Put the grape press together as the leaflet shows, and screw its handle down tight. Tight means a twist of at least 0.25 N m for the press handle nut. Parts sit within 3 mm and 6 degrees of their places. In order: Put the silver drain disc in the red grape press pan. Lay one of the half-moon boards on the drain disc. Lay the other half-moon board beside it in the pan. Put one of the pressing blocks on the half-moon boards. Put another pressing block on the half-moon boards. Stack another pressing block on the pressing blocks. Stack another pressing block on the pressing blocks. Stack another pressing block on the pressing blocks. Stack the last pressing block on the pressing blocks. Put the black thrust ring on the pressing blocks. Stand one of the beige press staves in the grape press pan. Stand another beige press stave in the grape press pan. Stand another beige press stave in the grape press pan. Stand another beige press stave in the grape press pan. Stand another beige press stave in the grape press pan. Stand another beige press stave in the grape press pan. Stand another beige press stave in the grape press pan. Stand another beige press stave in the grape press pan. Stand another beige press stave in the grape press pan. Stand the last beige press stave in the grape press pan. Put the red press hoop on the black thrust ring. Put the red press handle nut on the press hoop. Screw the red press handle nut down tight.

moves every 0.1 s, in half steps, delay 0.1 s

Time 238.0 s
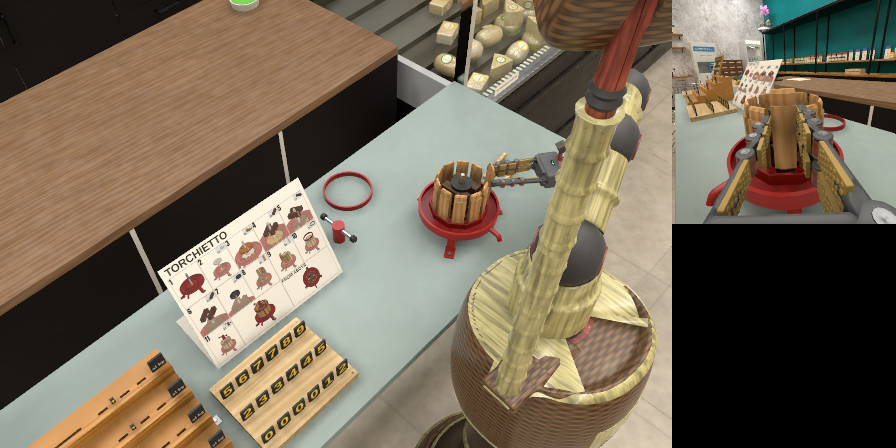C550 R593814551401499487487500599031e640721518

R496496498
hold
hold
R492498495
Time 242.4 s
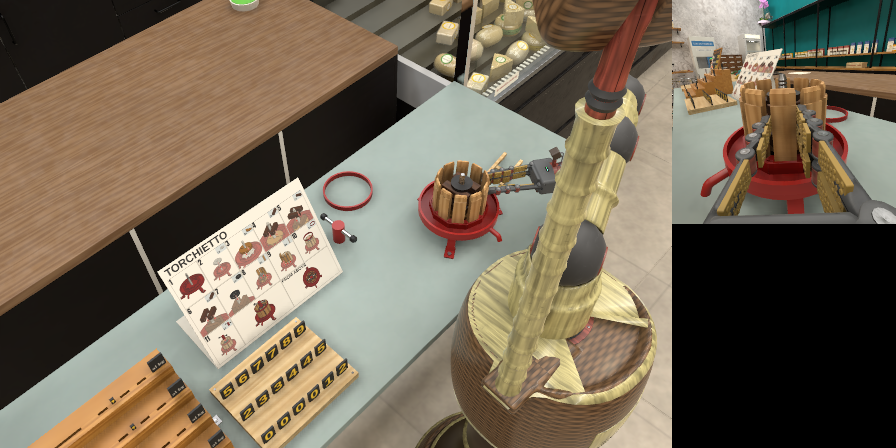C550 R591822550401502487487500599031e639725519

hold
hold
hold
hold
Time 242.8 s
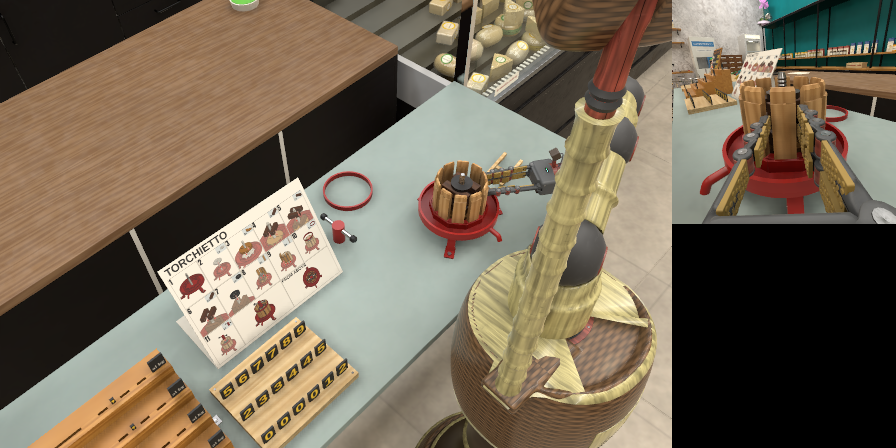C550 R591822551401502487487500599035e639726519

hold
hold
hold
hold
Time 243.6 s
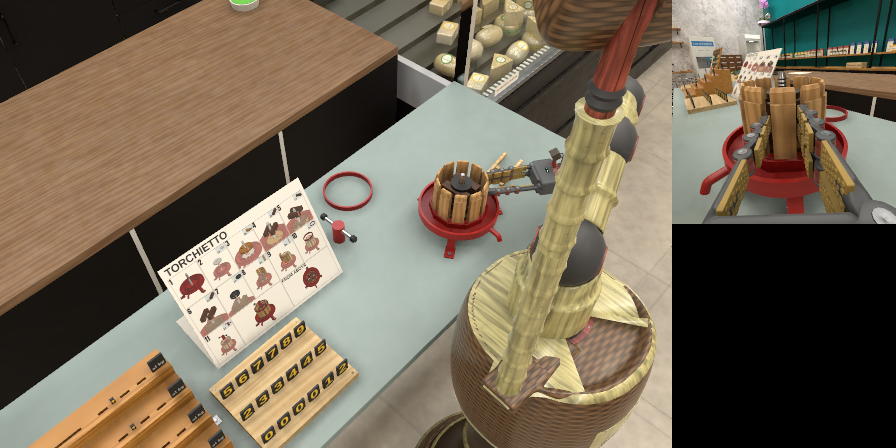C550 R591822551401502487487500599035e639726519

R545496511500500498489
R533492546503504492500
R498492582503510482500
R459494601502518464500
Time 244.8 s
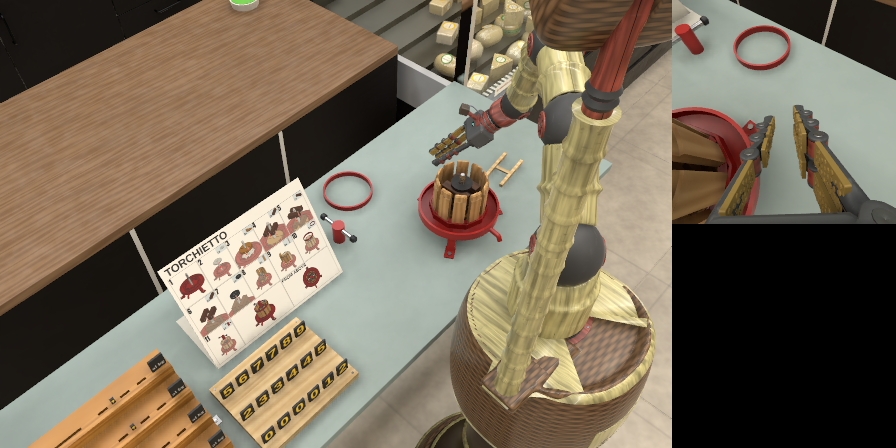C550 R556828587435575507511500599024e601691521

R376522520497502462500
R376520520496502464500
R378520520496504466500
R376518520498506464500
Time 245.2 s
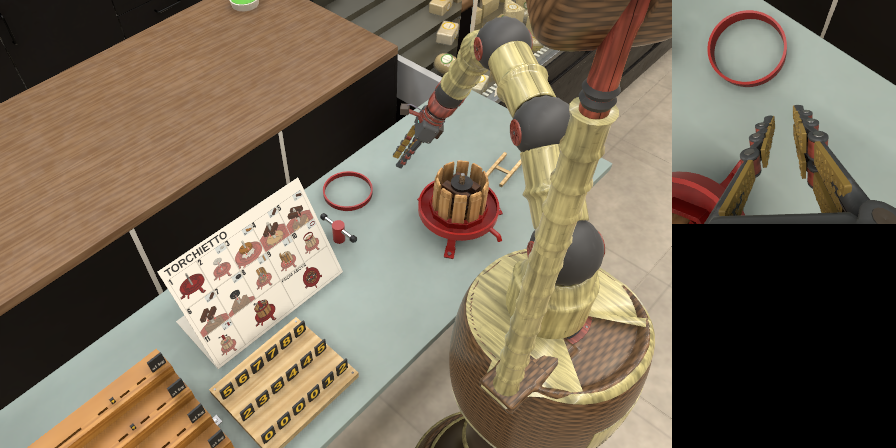C550 R530834592459591505513501599024e576690521

R379516516497510462500
R385512514495514462500
R399508513495516462500
R427502507496514468500
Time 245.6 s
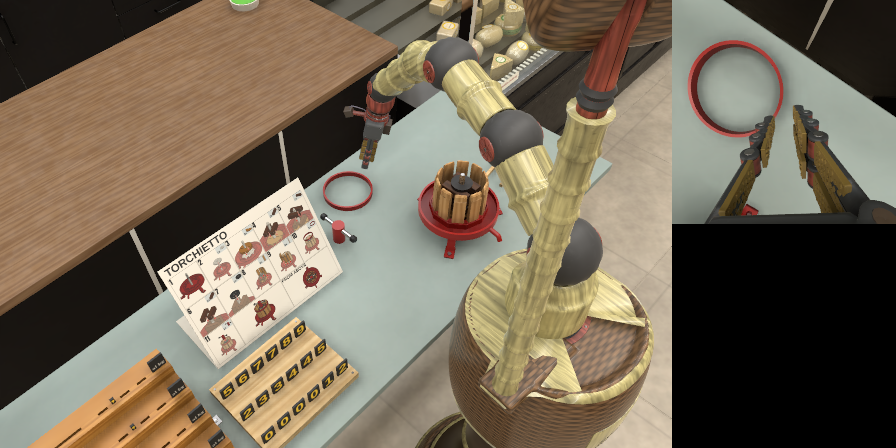C550 R504838597485599502520501598024e551700521

R456498503498512476500
R482496499499508488500
hold
hold
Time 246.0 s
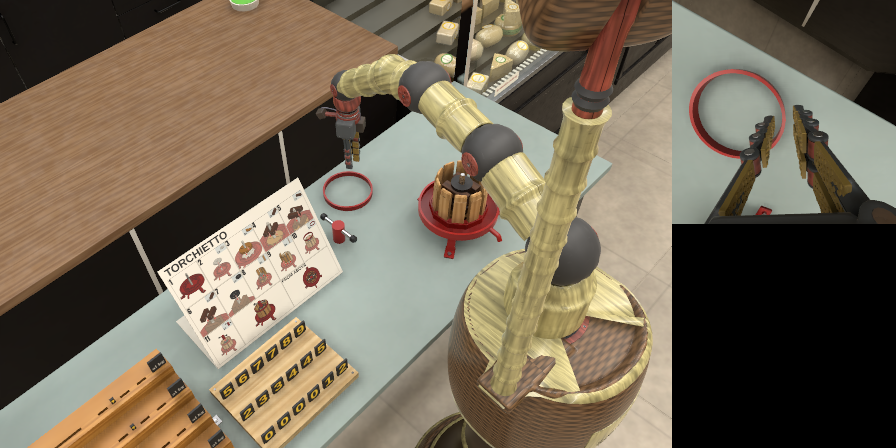C550 R495839598501600500527500596024e539713519

R504496498
hold
hold
hold
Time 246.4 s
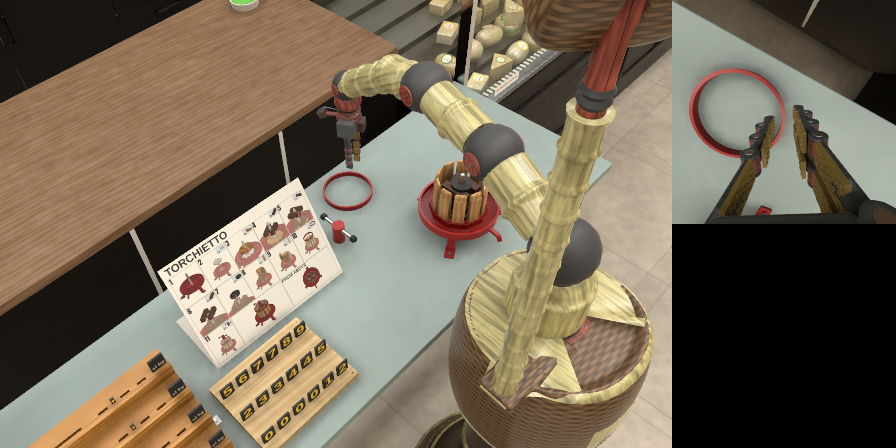C550 R495838598500600500527500596024e539713519

hold
R504496496
hold
hold
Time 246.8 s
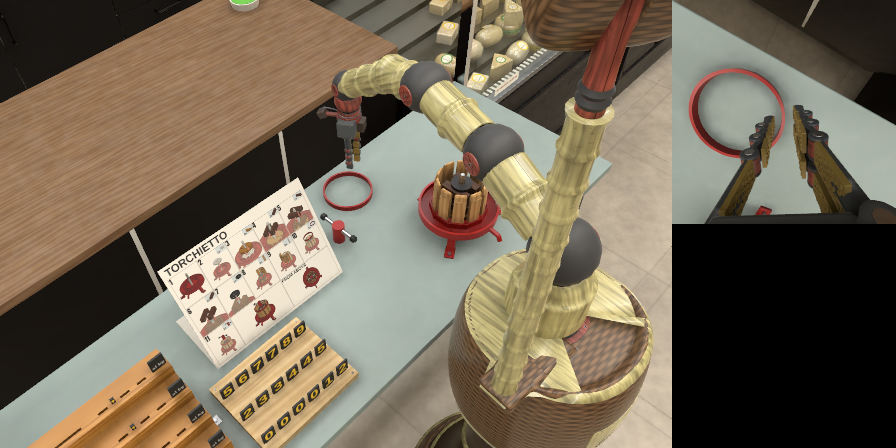C550 R495839598500600500527500596024e539712519

R500496498
R502506496
R508524495
R511538493
R508540495
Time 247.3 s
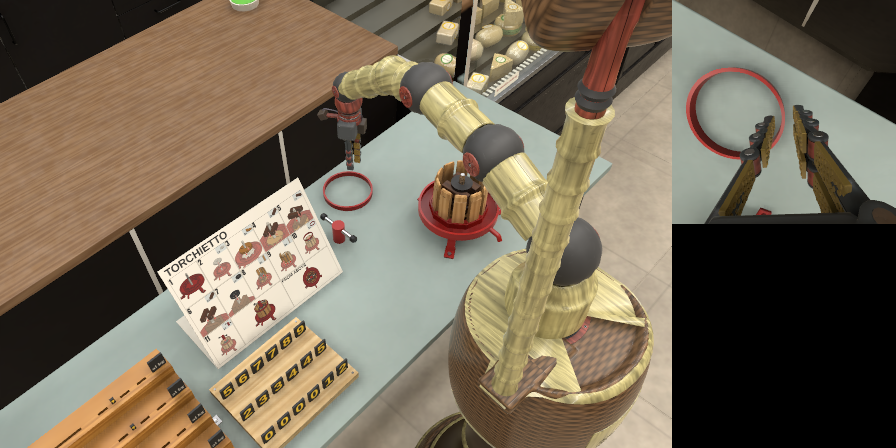C550 R496841598500600500527500596024e539714520

R504534496500500502476
R502526496
R502516496
hold
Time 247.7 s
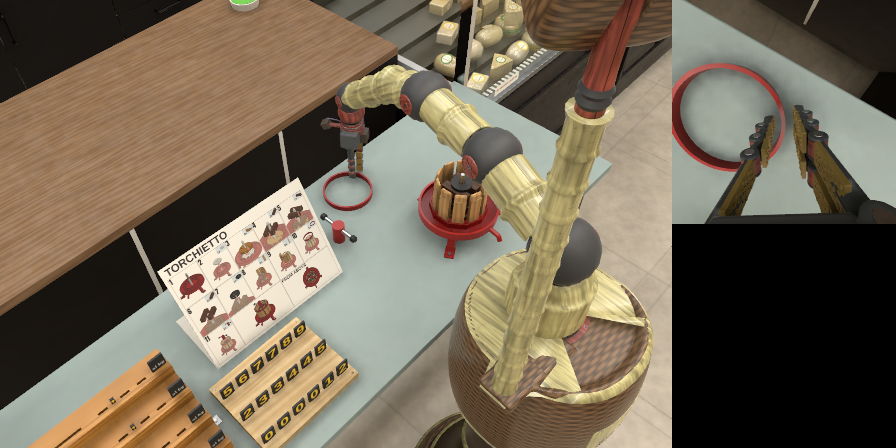C550 R497849597500600500527500596024e540720521

hold
hold
hold
hold
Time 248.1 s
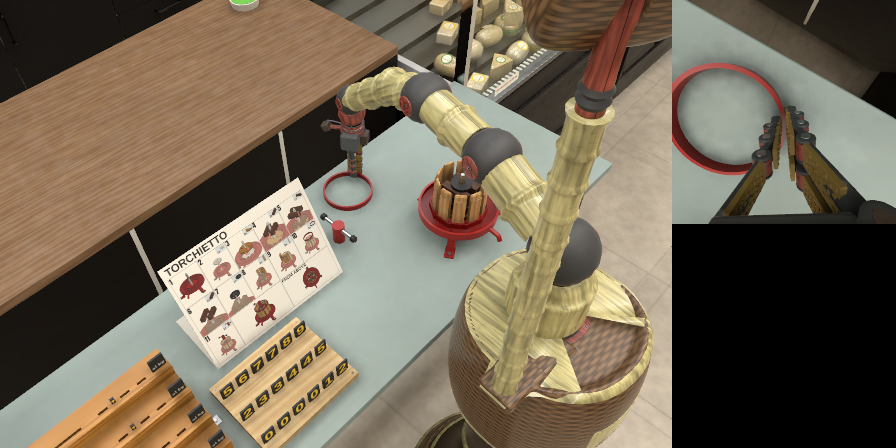C550 R497850597500600500527500596005e540721521

hold
hold
R500496496500500500500
R502492496
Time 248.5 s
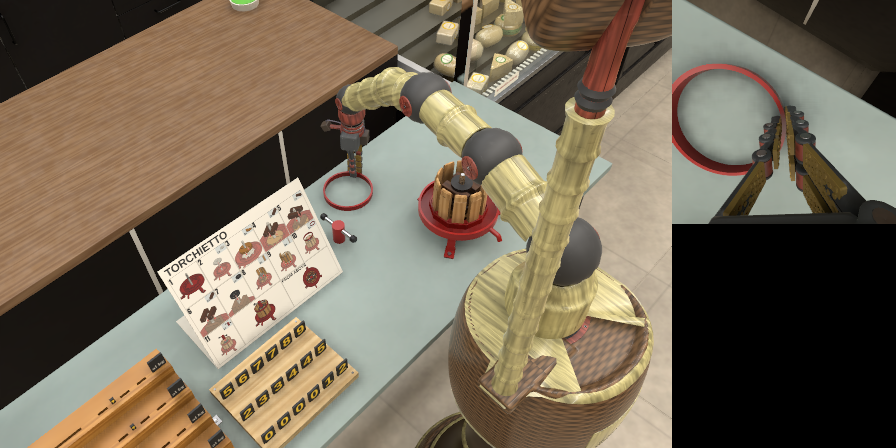C550 R497850597500600500527500596005e540721521

R502472496
R504444496
R515414489498496498500
R534398474496494496500
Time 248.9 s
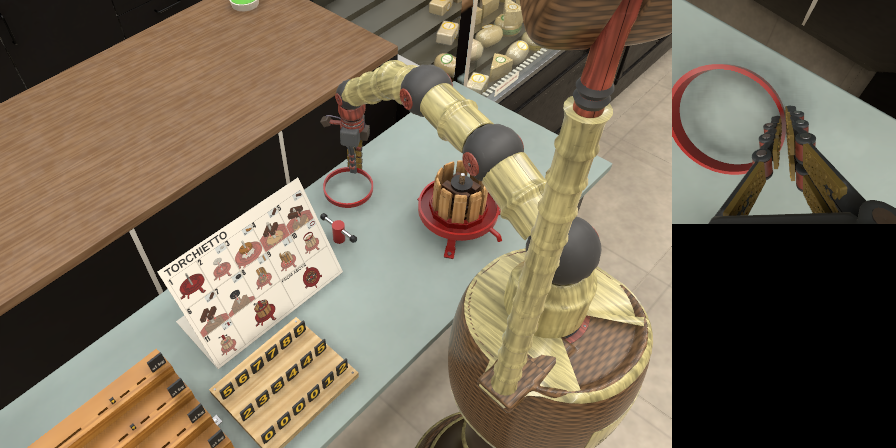C550 R497843597500600501527499596005e540715520

R550394465496490494500
R563396458497486492500
R569402453495484492500
R571404453495482492500
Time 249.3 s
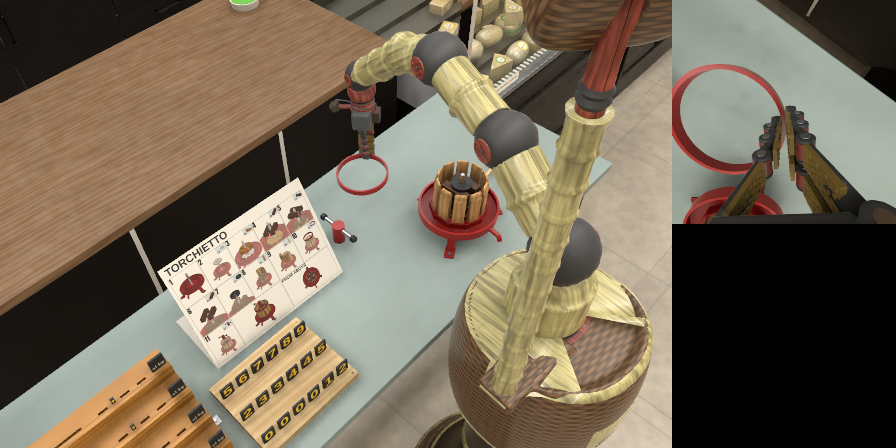C550 R508823589504600500518499598005e545692515

R575408451495476492500
R578412449497470492500
R584420446496460494500
R590430444496450498500
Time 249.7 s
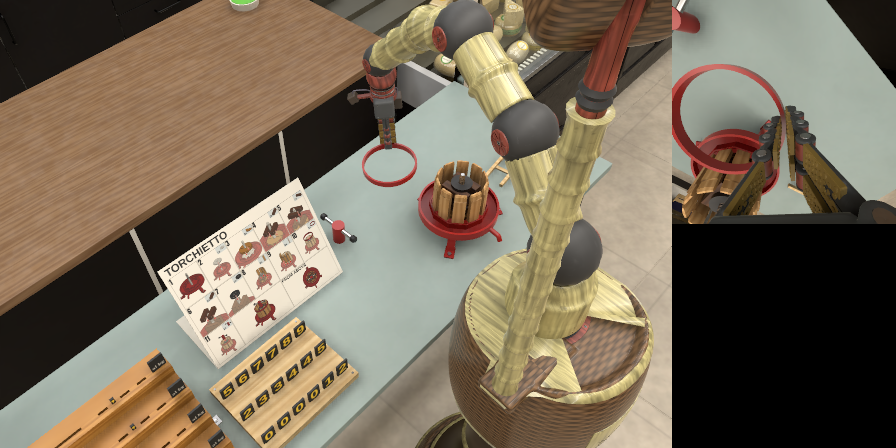C550 R526802578509600501494499600005e555666503

R598448443494438502500
R602468441494432504500
R596494444492434505500
R583510452489442507500
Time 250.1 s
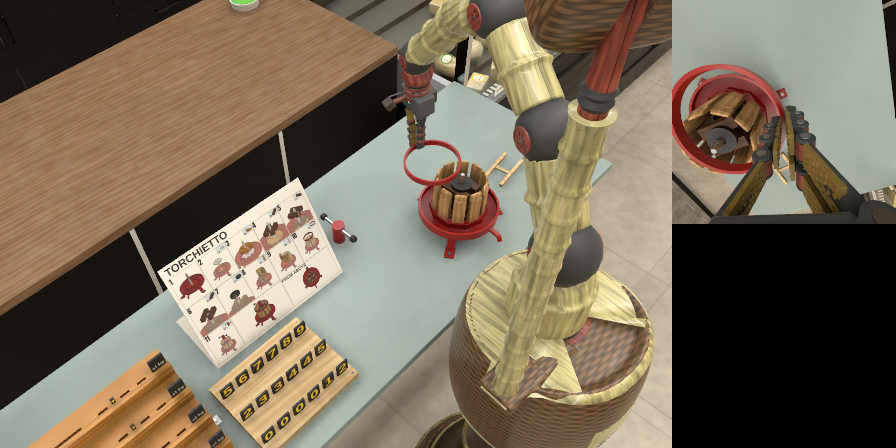C550 R544795567506600503454500589005e566654495

R560516466492458505500
R540512479494472504500
R517504487496486500500
hold
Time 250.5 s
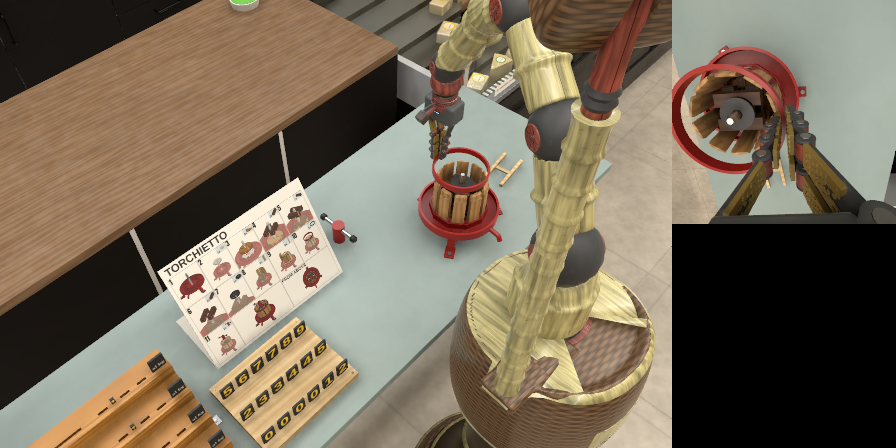C550 R556799561500600499430501572005e574651493

hold
hold
hold
R502496498498500500500
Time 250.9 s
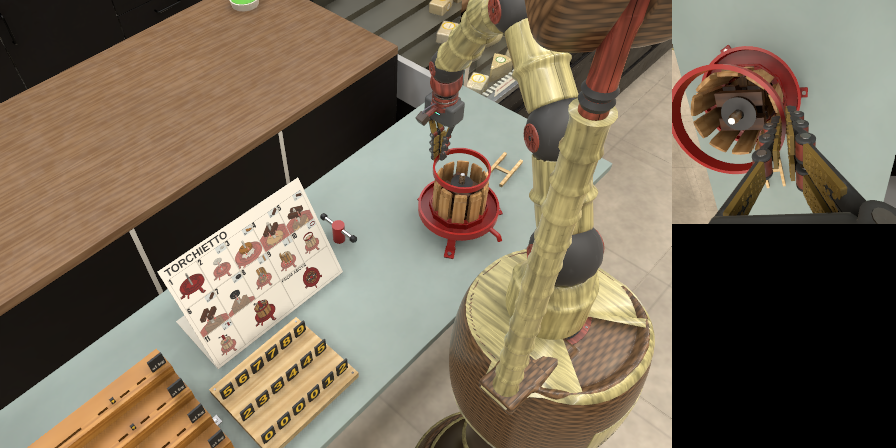C550 R556799560501600499430501572005e574651493

R504502496500500500500e495502520
R508516495502500500500
R508522495504500502500
R507526490506500504500
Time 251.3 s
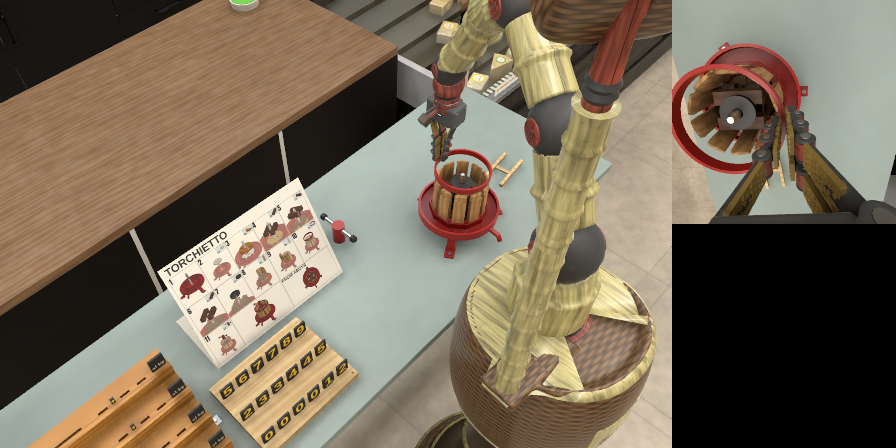C550 R557802560500600500430500571005e574650495

R502512494508500507500
R501506492506500506500
R500502494506500506510
R502498496504500502508
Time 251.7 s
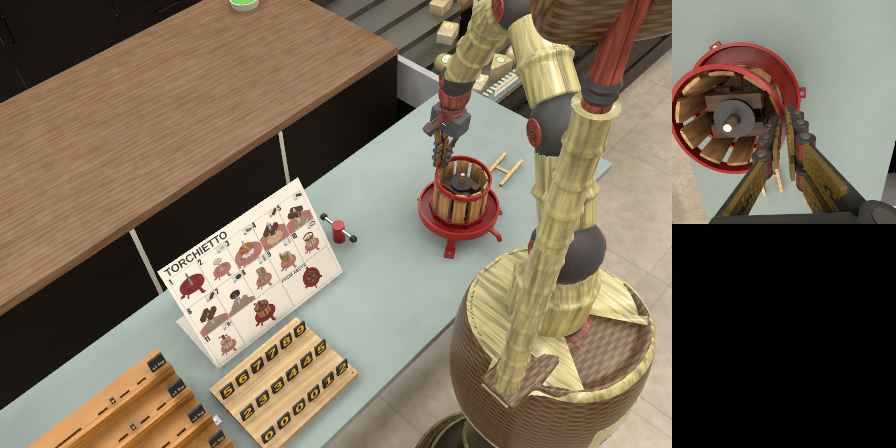C550 R558806560495600505430493571005e576651496

hold
hold
hold
hold
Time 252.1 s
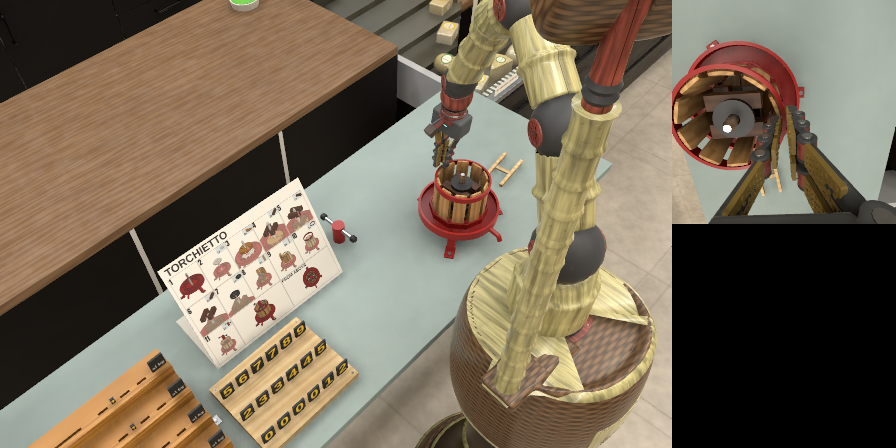C550 R558806560494600506430492571010e576651495

hold
hold
hold
hold
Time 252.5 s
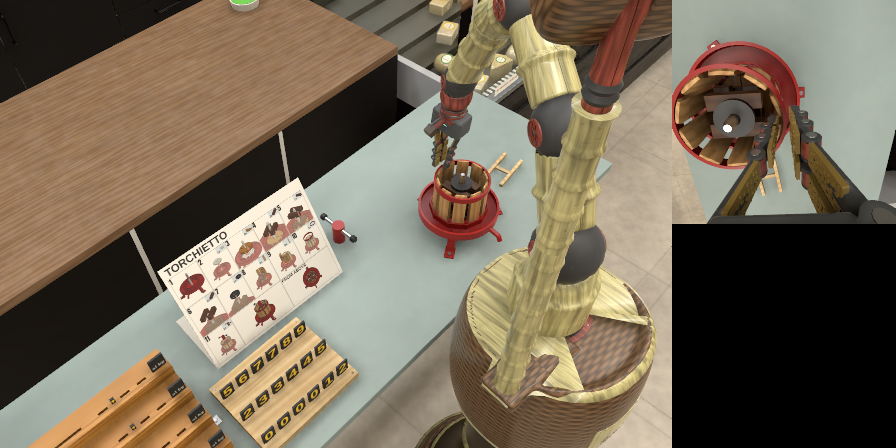C550 R558806560495600506430492571014e576651495

hold
hold
R498496496
hold
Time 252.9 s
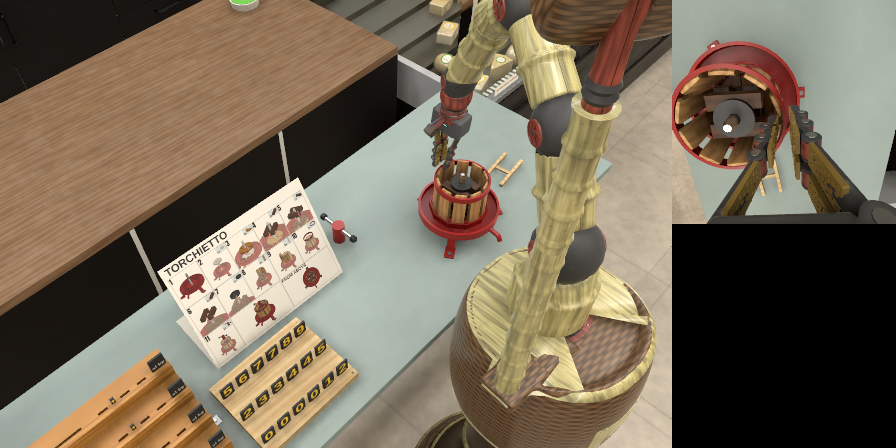C550 R558806560495600506430492571014e576651495

hold
R500496496
hold
hold
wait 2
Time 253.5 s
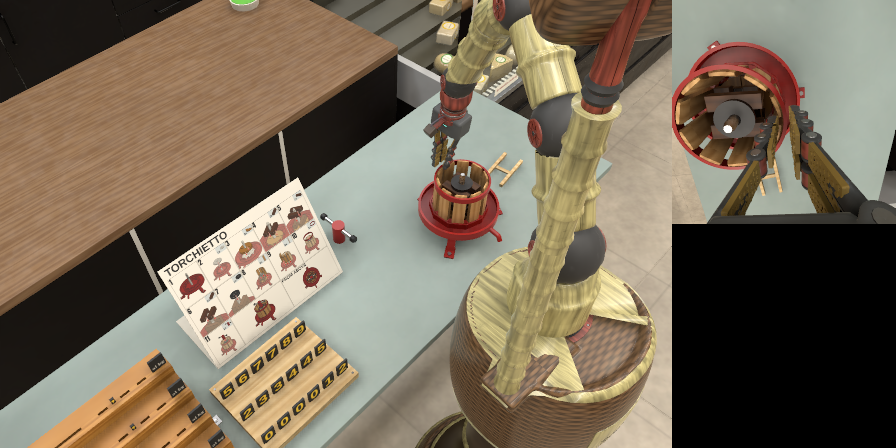C550 R558806559495600506430492571014e576651495

R498472496
R490450493500496500540
R453460479498474500500
R412492462496454498500
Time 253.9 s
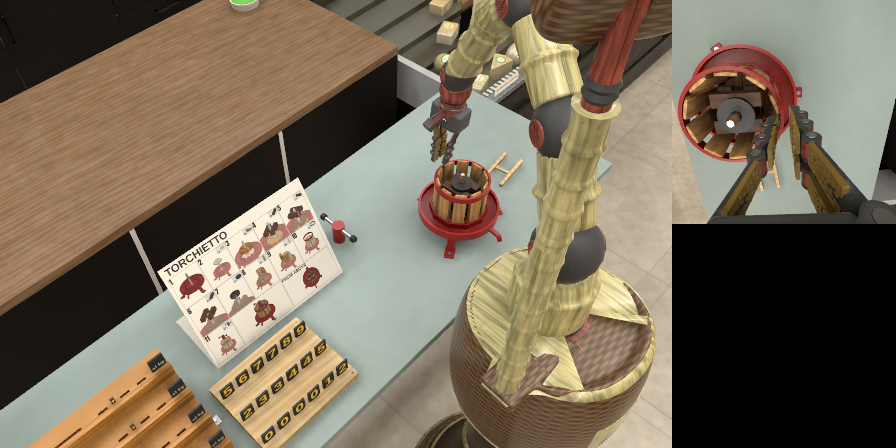C550 R556800559494600506428492569014e576648492

R387520456496442496500
R383534458498438496500
R387544456498434498500
R391550457498432498500
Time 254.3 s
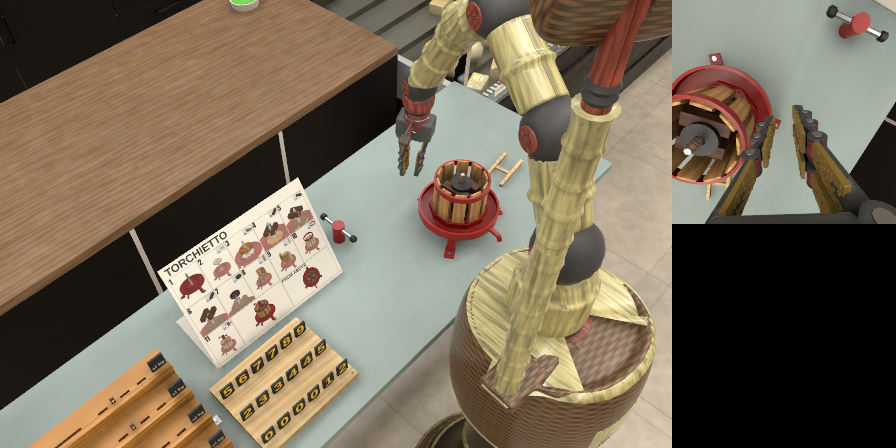C550 R532805551496600501406496533027e564651491

R393552457498430498500
R393554459500426498500
R392556461500424500500
R394556461500424500500
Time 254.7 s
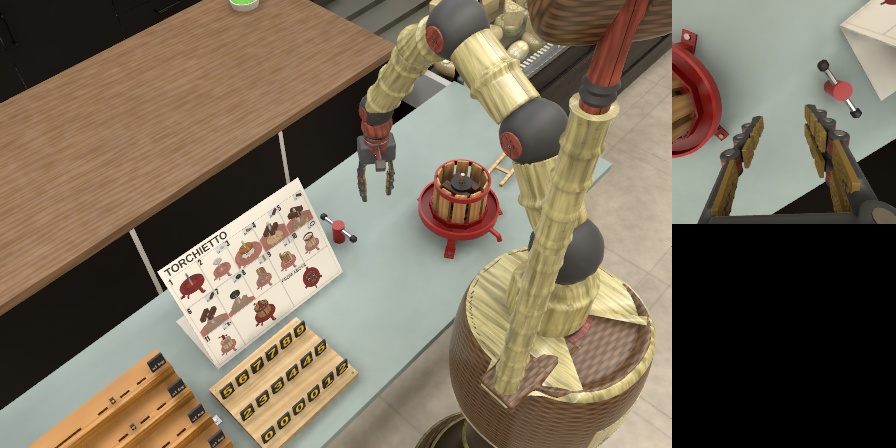C550 R506818541499600499404499473054e543663492

R400550465502430500500
R412544470502440500500
R435532480502456502500
R461520487500472502500
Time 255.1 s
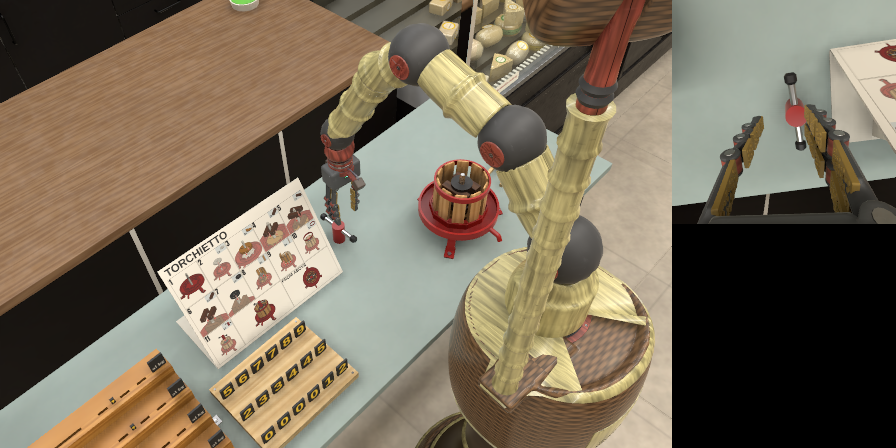C550 R488828536501600499422501437054e532672491

R484506495500486504500
R498500498
hold
R504496500500500500500
